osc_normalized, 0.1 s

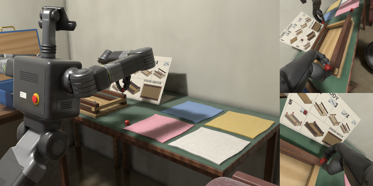R 534 27 876, 0 -1 -100, 99 -17 0, 15, tips 16 32 124, 24 62 125, 7 60 125, -10 43 56, -22 41 51. L 353 362 856, 0 0 -100, -71 71 0, 13, tips 16 -31 124, 25 -59 125, 6 -59 125, -11 -43 56, -22 -41 51. Base. Camera -674 -1133 1349, 73 62 -29, 64 -77 -3

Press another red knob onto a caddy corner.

[0.000, 0.000, 0.000, 0.000, 0.000, 0.000, 0.99, 0.000, 0.000, 0.000, 0.000, 0.000, 0.000, 0.000, 0.000, 0.000, 0.000, 0.000, 0.000, 0.000, 0.000, 0.000, -0.001, 0.000, 0.009, 0.000, 0.000, 0.000, 0.99, 0.000, 0.000, 0.000, 0.000, 0.000, 0.000, 0.000, 0.000, 0.000, 0.000, 0.000, 0.000, 0.000, 0.000, 0.000, 0.000, 0.000, 0.000]
